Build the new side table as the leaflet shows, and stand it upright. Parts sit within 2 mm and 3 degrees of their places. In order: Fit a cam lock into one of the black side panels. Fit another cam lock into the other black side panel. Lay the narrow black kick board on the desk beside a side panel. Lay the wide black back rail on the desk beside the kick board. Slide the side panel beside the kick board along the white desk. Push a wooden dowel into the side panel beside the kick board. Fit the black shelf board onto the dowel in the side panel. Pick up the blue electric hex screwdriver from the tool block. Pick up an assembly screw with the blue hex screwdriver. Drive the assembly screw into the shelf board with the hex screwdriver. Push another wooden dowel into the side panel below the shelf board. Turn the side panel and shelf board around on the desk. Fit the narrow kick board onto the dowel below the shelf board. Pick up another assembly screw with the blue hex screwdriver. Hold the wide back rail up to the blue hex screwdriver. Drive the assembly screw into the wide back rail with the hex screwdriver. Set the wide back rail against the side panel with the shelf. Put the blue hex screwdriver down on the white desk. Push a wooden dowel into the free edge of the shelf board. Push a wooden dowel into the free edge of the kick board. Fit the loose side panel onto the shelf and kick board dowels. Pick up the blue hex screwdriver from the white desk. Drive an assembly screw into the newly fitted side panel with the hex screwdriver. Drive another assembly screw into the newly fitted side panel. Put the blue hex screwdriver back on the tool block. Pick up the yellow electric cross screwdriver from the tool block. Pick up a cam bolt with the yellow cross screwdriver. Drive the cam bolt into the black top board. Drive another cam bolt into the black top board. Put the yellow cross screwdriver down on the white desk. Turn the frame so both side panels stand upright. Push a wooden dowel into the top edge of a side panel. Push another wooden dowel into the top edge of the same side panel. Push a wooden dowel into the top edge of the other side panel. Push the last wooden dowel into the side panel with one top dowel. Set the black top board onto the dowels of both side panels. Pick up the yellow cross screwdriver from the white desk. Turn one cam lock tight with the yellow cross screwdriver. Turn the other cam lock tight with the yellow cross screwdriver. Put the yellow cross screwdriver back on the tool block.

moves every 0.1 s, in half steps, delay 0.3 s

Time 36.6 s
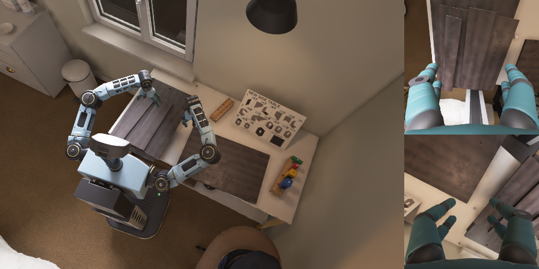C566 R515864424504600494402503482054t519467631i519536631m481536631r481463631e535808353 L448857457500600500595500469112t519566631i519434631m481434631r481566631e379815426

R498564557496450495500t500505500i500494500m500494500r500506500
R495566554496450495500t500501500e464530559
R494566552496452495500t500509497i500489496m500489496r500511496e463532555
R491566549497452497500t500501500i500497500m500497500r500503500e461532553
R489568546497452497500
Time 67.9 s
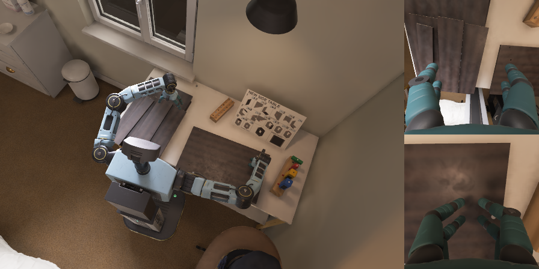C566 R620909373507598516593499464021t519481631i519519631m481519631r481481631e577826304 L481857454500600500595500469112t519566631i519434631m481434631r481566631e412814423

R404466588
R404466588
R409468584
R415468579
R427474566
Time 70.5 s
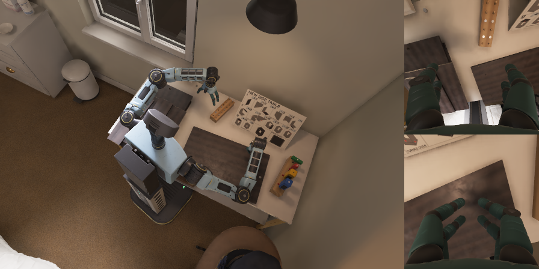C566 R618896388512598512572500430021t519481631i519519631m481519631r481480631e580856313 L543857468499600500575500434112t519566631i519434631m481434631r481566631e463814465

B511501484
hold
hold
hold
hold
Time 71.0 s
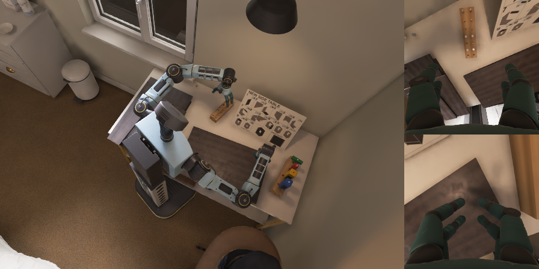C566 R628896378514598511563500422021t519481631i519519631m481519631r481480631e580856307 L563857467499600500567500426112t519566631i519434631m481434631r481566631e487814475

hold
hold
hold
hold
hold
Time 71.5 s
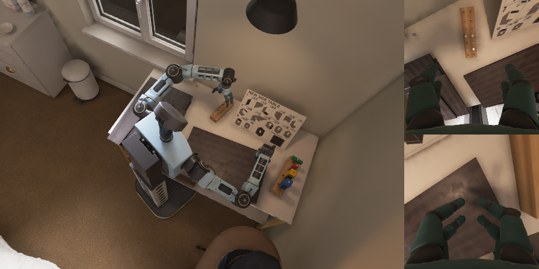C566 R627896378514598511563500422021t519481631i519519631m481519631r481480631e580856308 L562857467500600500567500426112t519566631i519434631m481434631r481566631e487814475

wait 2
L498500501500496500500
L498500504499486498500
L499504508497472497500e501514504
L500506516498456494500e501522510
L502510524498440494500e499530511
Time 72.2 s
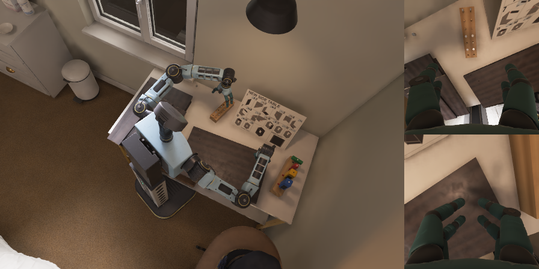C566 R627896378514598511563500422021t519481631i519519631m481519631r481480631e580856308 L562857467500600500567500426112t519566631i519434631m481434631r481566631e487814475

L503514531495424494500e500536513
L502516540492410494500e502542514
L500520547491394495500e497548515
L498526557491380495500e493554516
L494532565488366495500e490556519
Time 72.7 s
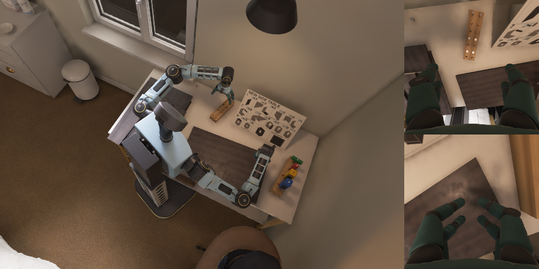C566 R627896378514598511563500422021t519481631i519519631m481519631r481480631e580856308 L563859470503600499587497451112t519566631i519434631m481434631r481566631e486818477

L489538574486356496500e487562519
L483544582483346499500e484562518
Re501502504 L474552590481340503500e480564517
L463558593481334505500e478564514
L454564598482330507500e473566512
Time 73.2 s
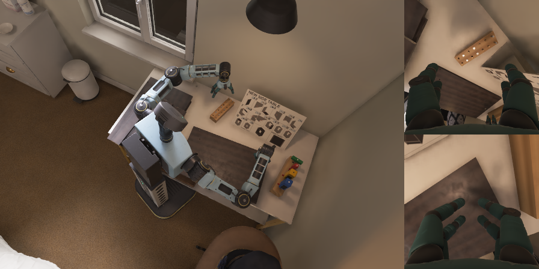C566 R627896378514598511563500422021t519481631i519519631m481519631r481480631e580856308 L564864482509599496594493534112t519566631i519434631m481434631r481566631e484829481

L444568599481328508500e471566512
L436572598482330510500e468564509
L428576594483336511500e468562506
L423576588486342514500e470554504
L419574581489350515500e471550503
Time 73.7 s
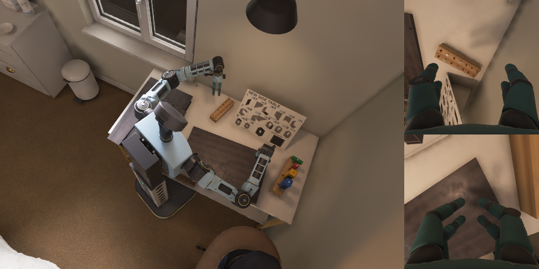C566 R627896378514598511563500422021t519481631i519519631m481519631r481480631e580856308 L557876501512599495505504600112t519566631i519434631m481434631r481566631e479842484

L417570572492362515500e469544503
L419564562494376515500e472538500
L424556553496390514500e474532501
L434548542497406513500e482526500
L445538533498424510500e485522497
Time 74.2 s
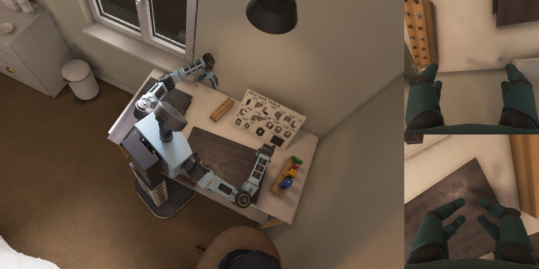C566 R627896378514598511563500422021t519481631i519519631m481519631r481480631e580856308 L542891519508600496412509547112t519566631i519434631m481434631r481566631e472854486

L457528523499444508500
L470518514500464506500
hold
hold
L497500500
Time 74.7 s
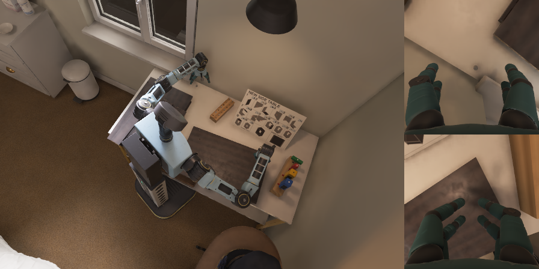C566 R627896378514598511563500422021t519481631i519519631m481519631r481480631e580856308 L529901528502600496401501484112t519566631i519434631m481434631r481566631e467860485

hold
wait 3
L496498498
L495498497
hold
hold
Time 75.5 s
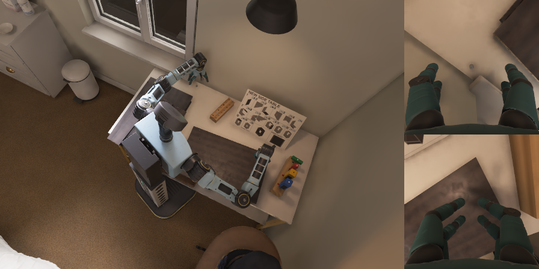C566 R627896378514598511563500422021t519481631i519519631m481519631r481480631e580856308 L527902529501600496403500476112t519566631i519434631m481434631r481566631e466860485

hold
L499516498t500495500i500505500m500505500r500495500
L499532498t500488500i500512500m500512500r500488500
L499546498t500488500i500512500m500512500r500488500
L497552500t500489500i500511500m500511500r500489500
L497552500t500489500i500511500m500511500r500489500
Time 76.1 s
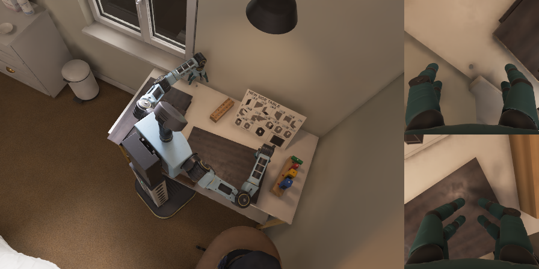C566 R627896378514598511563500422021t519481631i519519631m481519631r481480631e580856308 L527903529501600496403500476112t519565631i519435631m481435631r481565631e466861485

L496554498t500489500i500511500m500511500r500489500
L497552497t500489500i500511500m500511500r500489500
L497548500t500489500i500511500m500511500r500489500
L497534500t500489500i500511500m500511500r500489500
Lt500488500i500511500m500511500r500489500
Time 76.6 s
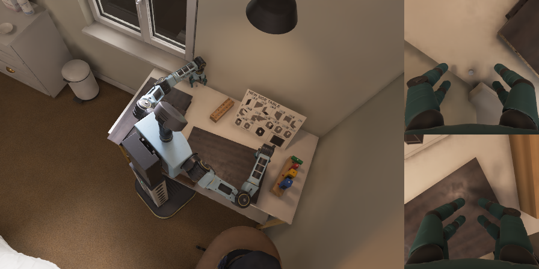C566 R627896378514598511563500422021t519481631i519519631m481519631r481480631e580856308 L527913529501600496403500476076t519545631i519453631m481453631r481547631e466864484

Lt500488500i500512500m500512500r500488500
Lt500488500i500512500m500512500r500488500
Lt500494500i500512500m500512500r500488500
L499498498t500496499i500506499m500506499r500494499
Lt500497499i500504499m500504499r500496499
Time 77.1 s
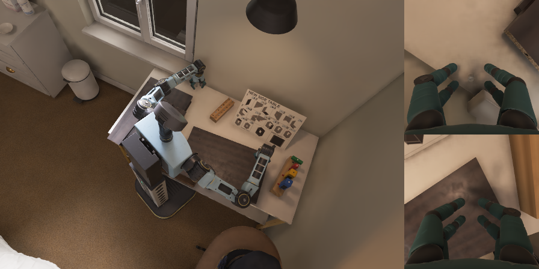C566 R627896378514598511563500422021t519481631i519519631m481519631r481480631e580856308 L526920529501600496403500476042t519527632i519469632m481469632r481531632e466865483

Lt500490497i500513496m500513496r500487496
Lt500498500i500505499m500505499r500495499
Lt500502501i500499501m500499501r500501501
hold
hold
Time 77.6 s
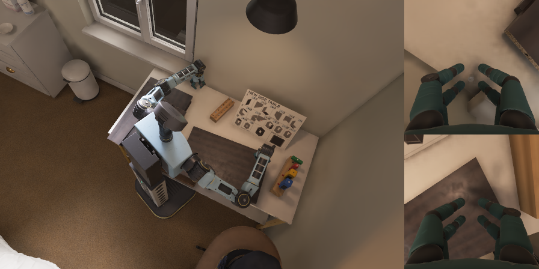C566 R627896378514598511563500422021t519481631i519519631m481519631r481480631e580856308 L527920529501600496403500476019t519517630i519482630m481482630r481518630e466865483

hold
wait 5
L497502500
L498506501
L497510503501498502500
L498512504
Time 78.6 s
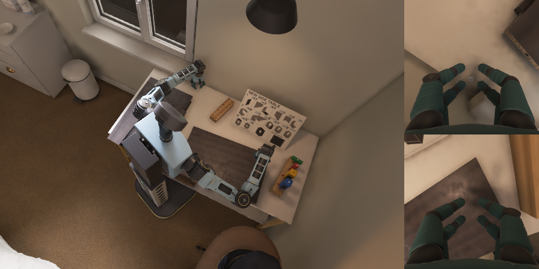C566 R627896378514598511563500422021t519481631i519519631m481519631r481480631e580856308 L527920529501600496403500476021t519519631i519481631m481481631r481519631e466865483

L498514504
L498514504
L497514503
L497514500
L499514498
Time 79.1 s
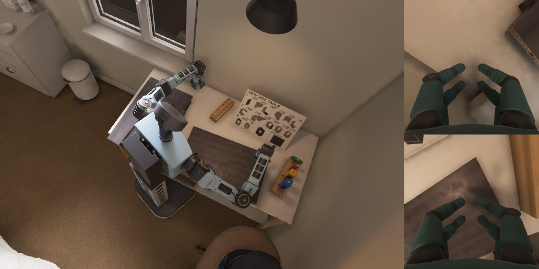C566 R627896378514598511563500422021t519481631i519519631m481519631r481480631e580856308 L527922530500600497403499476021t519519631i519481631m481481631r481519631e467865483

L499514498
L499512498
L496510498
L496508498
L496508498
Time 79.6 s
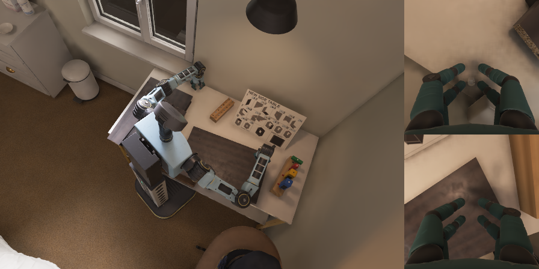C566 R627896378514598511563500422021t519481631i519519631m481519631r481480631e580856308 L527925530500600497403499475021t519519631i519481631m481481631r481519631e468865482

L497508500
L497498500
hold
hold
hold
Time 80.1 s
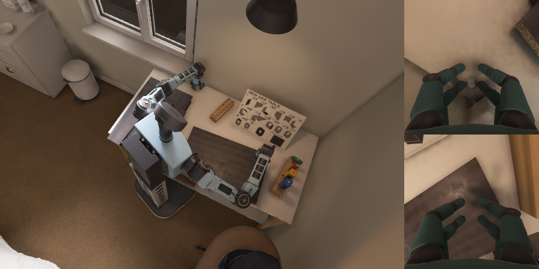C566 R627896378514598511563500422021t519481631i519519631m481519631r481480631e580856308 L527926530500600497403500475021t519519631i519481631m481481631r481519631e468866482

hold
hold
L499498498
L499496498
hold
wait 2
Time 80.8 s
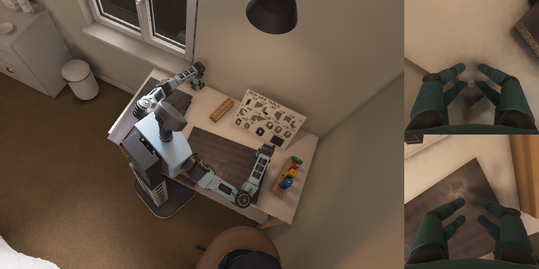C566 R627896378514598511563500422021t519481631i519519631m481519631r481480631e580856308 L527926530500600497403499475021t519519631i519481631m481481631r481519631e468866482

hold
Lt500495500i500505500m500505500r500495500
hold
Lt500495500i500505500m500506500r500494500
Lt500495500i500505500m500506500r500494500
Lt500495500i500505500m500505500r500495500
Lt500495500i500505500m500501500r500499500
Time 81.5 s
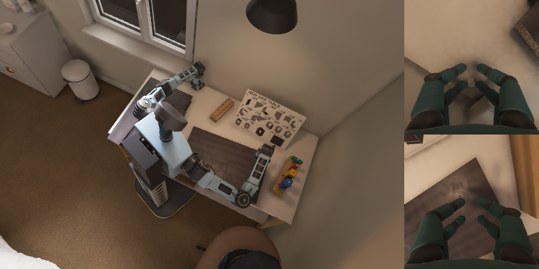C566 R627896378514598511563500422021t519481631i519519631m481519631r481480631e580856308 L527926530500600497403499475015t519515631i519484631m481484631r481516631e468866482

Lt500495500i500505500m500500499r500500499
Lt500495500i500505500
Lt500499500i500502500m500504499r500496499
Lt500497498i500506497m500509497r500491497
Lt500494496i500510494m500514495r500486495
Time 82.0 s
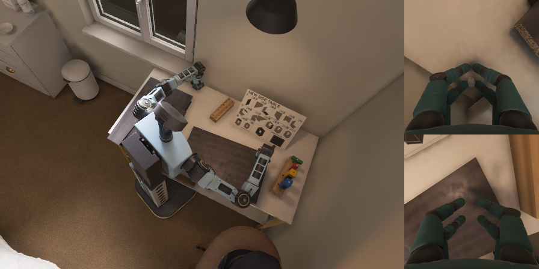C566 R627896378514598511563500422021t519481631i519519631m481519631r481480631e580856308 L527926530500600497403499475001t519508631i519491631m481486632r481514632e468866482

Li500510495
Lt500499500i500503499m500506498r500493498
Lt500499500m500506498r500494498
Lt500500499i500502499
Lt500499499
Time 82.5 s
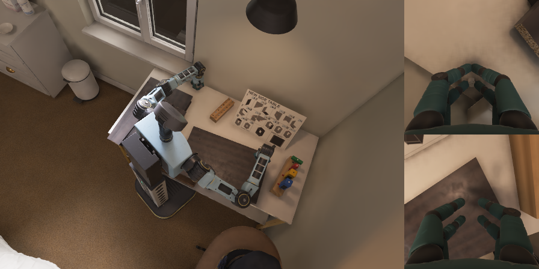C566 R627896378514598511563500422021t519481631i519519631m481519631r481480631e580856308 L527926530500600497403499475000t519506630i519494630m481487631r481512631e468866482

hold
L497494497
L497488497t500498500i500503499
L496480498
L497470500
L497460500t500498499
L499450498
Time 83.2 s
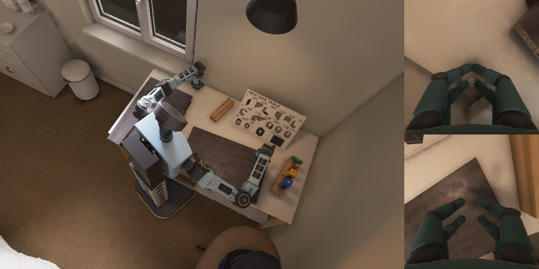C566 R627896378514598511563500422021t519481631i519519631m481519631r481480631e580856308 L527925530500600497403499475000t519507631i519493630m481487632r481513632e468866482

L497442500
L499438498
L497452500
hold
hold
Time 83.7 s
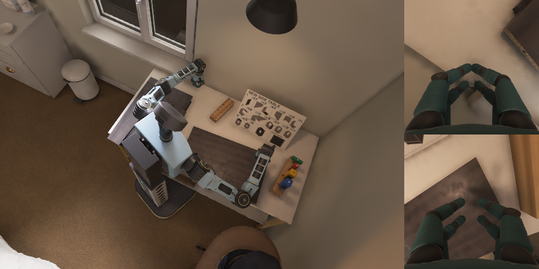C566 R627896378514598511563500422021t519481631i519519631m481519631r481480631e580856308 L527916530500600497403500475000t519506630i519493631m481487632r481513632e467864484

hold
L499498498
hold
L491494495500504500500
L476490486500512500500
L459482477499524498500
L443476469499534498500
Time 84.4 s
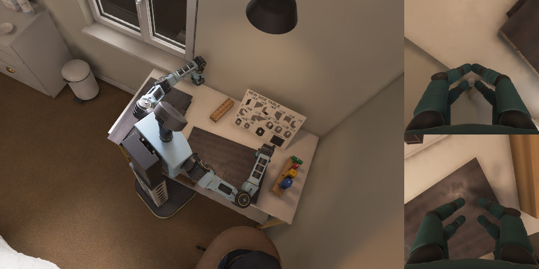C566 R627896378514598511563500422021t519481631i519519631m481519631r481480631e580856308 L527911530500600497403499475000t519506630i519493631m481487632r481513632e466862485

L434470464499542498500
L427468462498546501500
L425470461498548501500
L427470462498548501500
L429472465498548501500e421486506
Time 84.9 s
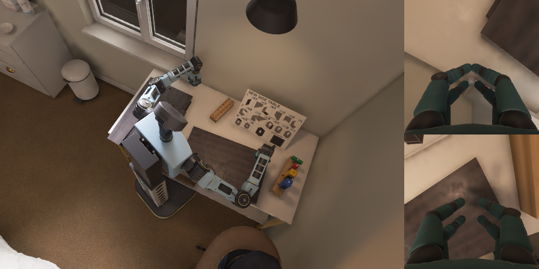C566 R627896378514598511563500422021t519481631i519519631m481519631r481480631e580856308 L519908526501600497400500492000t519506630i519493631m481487632r481513632e455866486

L431472467498548501500e421472509
L433474470498550501500e422460510
L434478472497550503500e427460506
L440480475496550501500e434462503
L441482476496548501500e441468498
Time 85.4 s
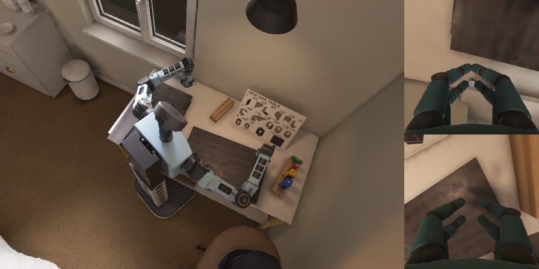C566 R627896378514598511563500422021t519481631i519519631m481519631r481480631e580856308 L505902519499600498403500525000t519506630i519493631m481487632r481513632e438865487

L445482478497548500500
L448484481498548501500
L450486484498550501500
L453488487498550501500
L456490488498550501500
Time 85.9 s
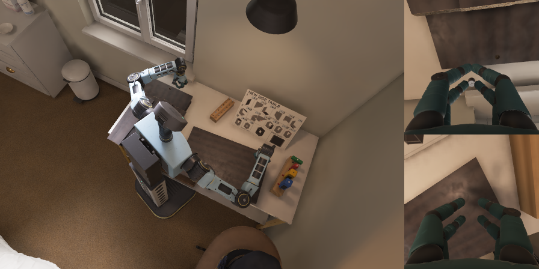C566 R627896378514598511563500422021t519481631i519519631m481519631r481480631e580856308 L493898514498600498417500556000t519506630i519493631m481487632r481513632e423857488

L458492491500548500500
L461492494500548500500
L462494495500548500500
L466496497498548501500
L469500500497548500500
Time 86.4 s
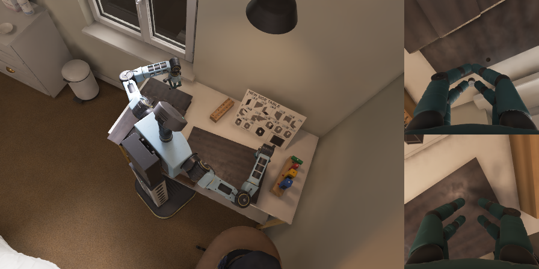C566 R627896378514598511563500422021t519481631i519519631m481519631r481480631e580856308 L484895511497600498442500581000t519506630i519493631m481487632r481513632e414850486

L471502503498548501500
L474504503500548500500
L477504506500548500500
L478506508500548500500
L481508511500548500500
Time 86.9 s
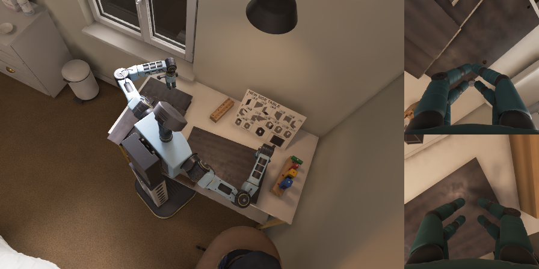C566 R627896378514598511563500422021t519481631i519519631m481519631r481480631e581856308 L477895511497600499470500595000t519506630i519493631m481487632r481513632e407843484

L483510514500548500500
L487512516500548500500
L489514517500548500500
L493516519500548500500
L495518522500548500500
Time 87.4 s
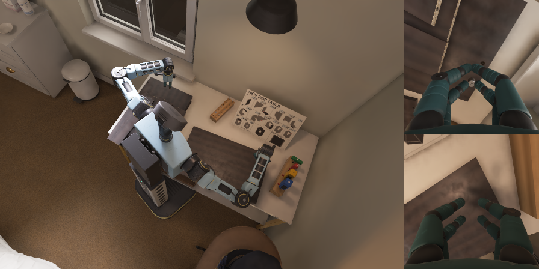C566 R627896378514598511563500422021t519481631i519519631m481519631r481480631e581856308 L473897513496600500507500600000t519506630i519493631m481487632r481513632e405838482

L499520524500548500500
L499522527502548499500
L503522529502546499500
L503522529502544499500
L505526525500536500500
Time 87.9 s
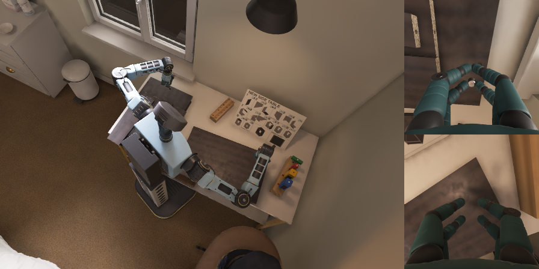C566 R627896378514598511563500422021t519481631i519519631m481519631r481480631e581856308 L471900517496600500540501591000t519506630i519493631m481487632r481513632e405840483

L503532516500526500500
L501540510503516500500
L500546503
L500540500
L499526498
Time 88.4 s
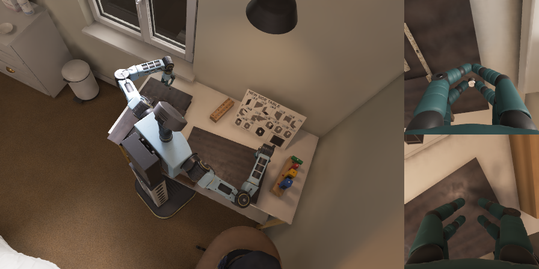C566 R627896378514598511563500422021t519481631i519519631m481519631r481480631e580856308 L472906523497600501565501576000t519506630i519493631m481487632r481513632e408845484

L499512498500500500500
hold
hold
hold
hold
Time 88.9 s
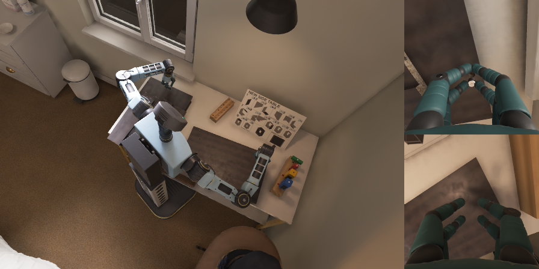C566 R627896378514598511563500422021t519481631i519519631m481519631r481480631e580856308 L473913524497600502567500574000t519506630i519493631m481487632r481513632e409848484

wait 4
L499500498
L500506500
L500510500500502500500
L500514500
L500514500
L502514499500502500500
L502512499
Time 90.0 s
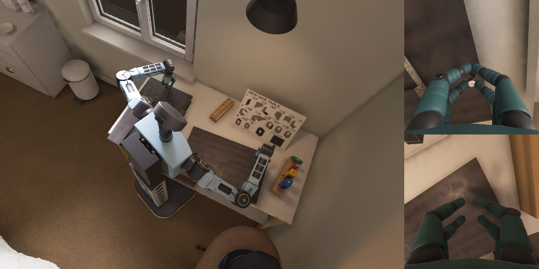C566 R627896378514598511563500422021t519481631i519519631m481519631r481480631e581856308 L473914524497600502568501574000t519506630i519493631m481487632r481513632e409848484

L502512499
L500510500
L499508498
L499506498
L499506498
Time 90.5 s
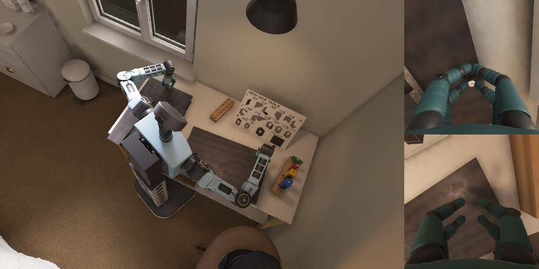C566 R627896378514598511563500422021t519481631i519519631m481519631r481480631e580856308 L473917524497600502569501573000t519506630i519493631m481487632r481513632e410850484

hold
L499504498
L499506498
hold
L499500498
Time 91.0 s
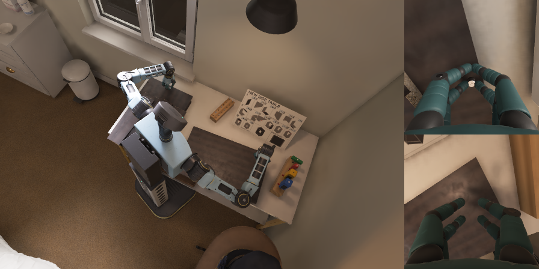C566 R627896378514598511563500422021t519481631i519519631m481519631r481480631e580856308 L473918524497600502569501573000t519506630i519493631m481487631r481513632e410851484

hold
hold
hold
hold
hold
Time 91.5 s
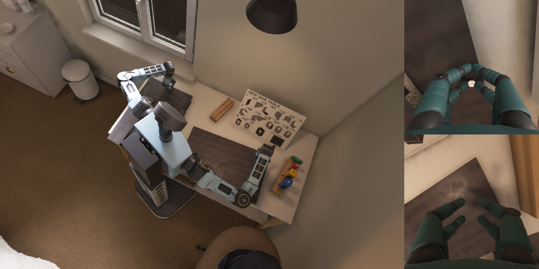C566 R627896378514598511563500422021t519481631i519519631m481519631r481480631e580856308 L473918524497600502569501573000t519506630i519493631m481487632r481512631e410851484

hold
hold
L500500500
L497500500
hold
L497502497
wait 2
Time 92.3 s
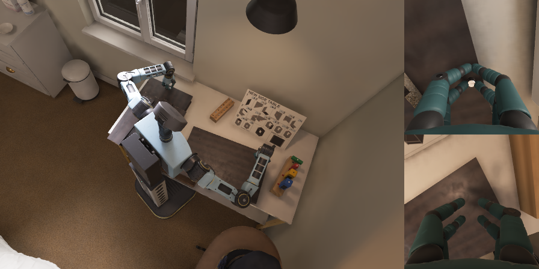C566 R627896378514598511563500422021t519481631i519519631m481519631r481480631e581856308 L473918524497600502569501573000t519506630i519493631m481487632r481512631e410851484

L500502497
L500502500r500494498
hold
hold
hold
